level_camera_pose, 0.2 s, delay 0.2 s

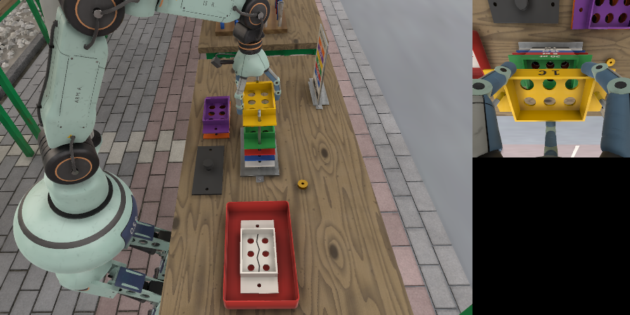R 13 601 790, 0 100 0, 51 0 86, 111, tips 0 -64 148, 52 26 148, -60 34 146. Base. Camera 823, -4 73 68, 100 5 0
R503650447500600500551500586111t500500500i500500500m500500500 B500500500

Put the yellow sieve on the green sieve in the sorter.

R503664447500600500552500586096t500506501i487501500m519489501
